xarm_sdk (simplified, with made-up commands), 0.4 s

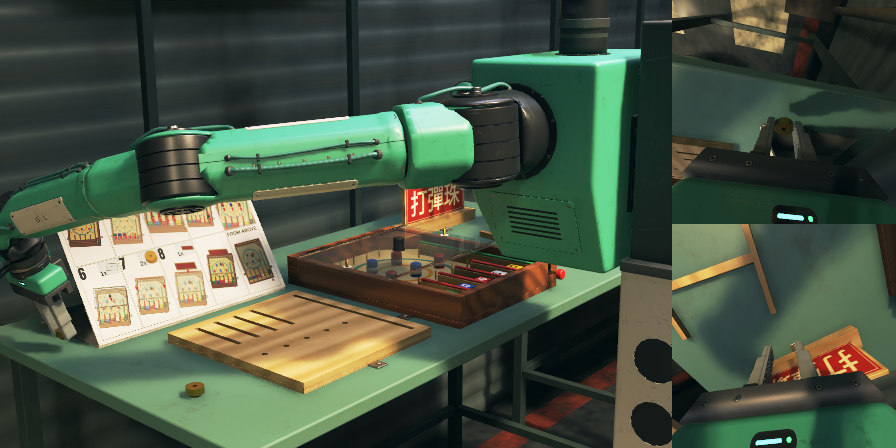R 595 -496 99, 0 0 -100, 33 94 0, 32. L 679 544 16, 0 -35 -94, 100 -1 1, 27. Base. Camera -605 1283 519, 66 -72 -23, -74 -67 -2
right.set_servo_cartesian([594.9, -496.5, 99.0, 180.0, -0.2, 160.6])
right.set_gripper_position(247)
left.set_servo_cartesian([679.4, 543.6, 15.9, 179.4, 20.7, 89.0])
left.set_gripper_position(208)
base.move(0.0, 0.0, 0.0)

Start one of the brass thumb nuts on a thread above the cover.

right.set_servo_cartesian([593.8, -496.1, 99.9, 179.9, -0.1, 160.6])
left.set_servo_cartesian([585.8, 538.7, 70.6, 180.0, 20.9, 89.2])
left.set_gripper_position(10)
base.move(0.0, -0.1, 0.0)
